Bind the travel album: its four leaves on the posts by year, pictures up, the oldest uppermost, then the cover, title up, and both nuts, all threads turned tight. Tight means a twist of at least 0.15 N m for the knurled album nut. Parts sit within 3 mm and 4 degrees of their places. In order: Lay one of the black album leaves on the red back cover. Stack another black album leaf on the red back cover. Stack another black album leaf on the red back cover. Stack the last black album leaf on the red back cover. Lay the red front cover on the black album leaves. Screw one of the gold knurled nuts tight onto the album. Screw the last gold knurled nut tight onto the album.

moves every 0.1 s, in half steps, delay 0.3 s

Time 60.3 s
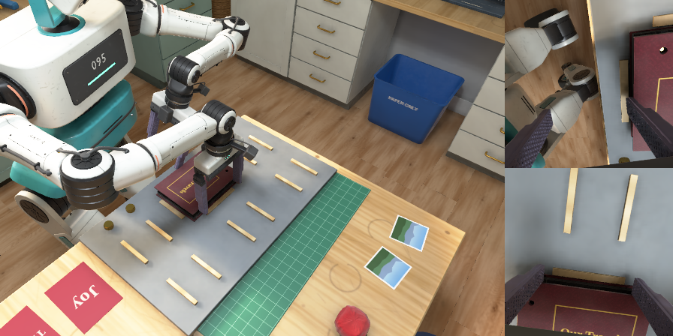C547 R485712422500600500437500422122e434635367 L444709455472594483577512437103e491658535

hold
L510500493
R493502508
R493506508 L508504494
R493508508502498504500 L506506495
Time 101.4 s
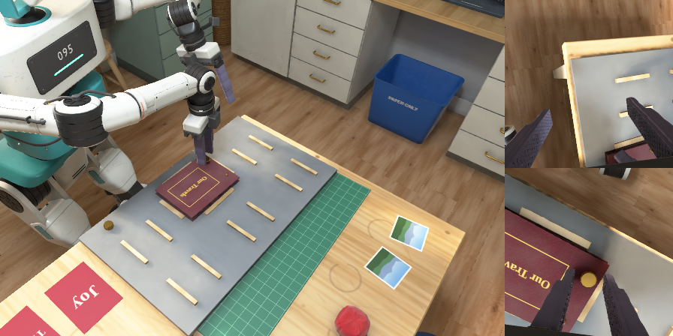C547 R473710455500600500525500597040e423631401 L481691498532594488574467441104e455641580

R442492445496396482500
R442492445492396477500
R439494444489396476500
R439494444482398480500e433478423
R439496444476400482500e436476437
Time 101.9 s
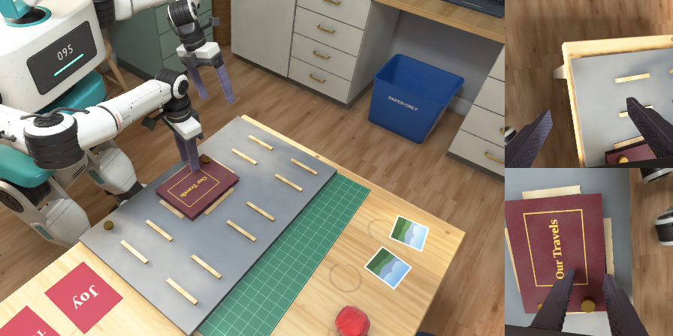C547 R464707446508600501440504580040e415628381 L481691498532594488574467441104e455641580

R440498446473398488500e438480447
R439500444470398496500
R439502444469398505500
R441504444469398514500
R442506445474398521500
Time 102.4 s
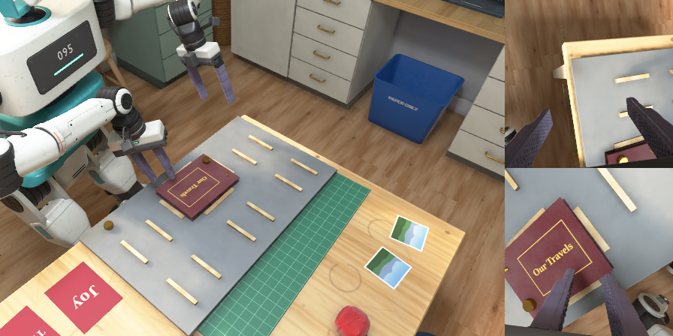C547 R446705429527596503405527484040e397623361 L481691498532594488574467441104e455641580

R442508445478398524500e460492481
R441508444485398525500e455494479
R442506445489398523500
R448504449494406516500
R454504457497418512500
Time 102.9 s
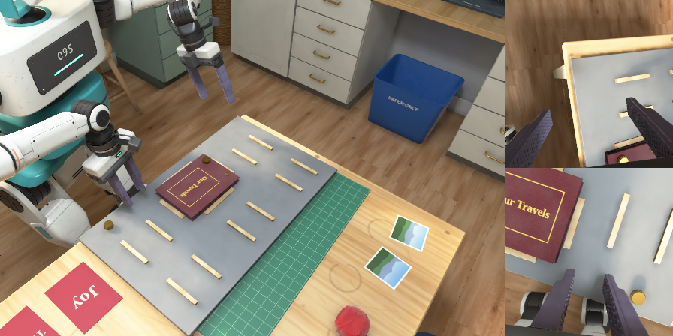C547 R430707414514599500460506408040e382621352 L481691498532594488574467441104e455641580

R467502471499442507500
R481502482499466503500
R492500493498484501500
hold
R502500499
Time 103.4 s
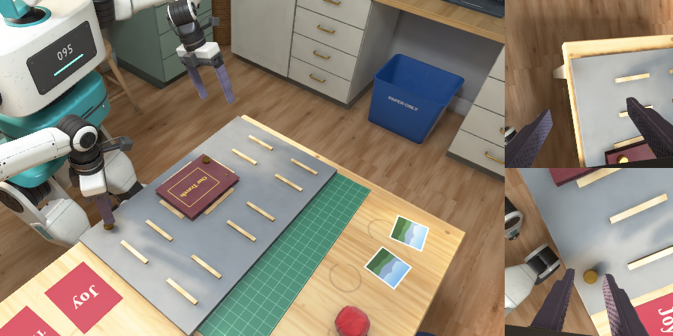C547 R417708402500600501536501407040e369623346 L481691498532594488574467441104e455641580

hold
hold
hold
R499514498
R497530499e504510498
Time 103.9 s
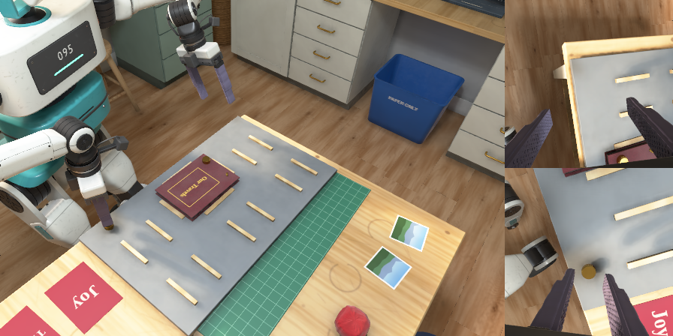C547 R416708401500600500543500410040e368623346 L481691498532594488574467441104e455641580

R497536499e504508498
R499532498
R499528498
R500522500
R500512500
